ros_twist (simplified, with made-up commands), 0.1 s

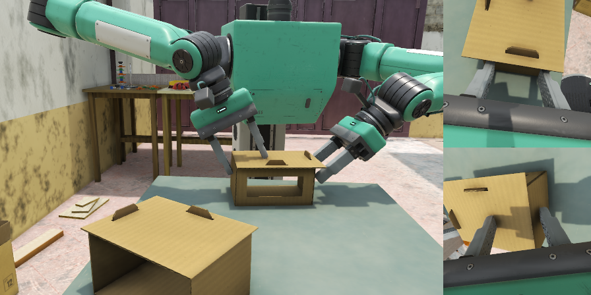R 524 -220 74, 7 43 -90, -12 -89 -44, 61. L 538 -83 52, -10 -74 -67, -99 13 0, 60. Camera 1132 -382 254, -95 18 -24, 19 98 1

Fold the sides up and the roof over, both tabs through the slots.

right_twist: {linear: {x: 0.000, y: 0.000, z: 0.000}, angular: {x: 0.00, y: 0.00, z: 0.00}}
right_gripper: {position: 0.060}
left_twist: {linear: {x: 0.000, y: 0.000, z: 0.000}, angular: {x: 0.00, y: 0.00, z: 0.00}}
left_gripper: {position: 0.060}
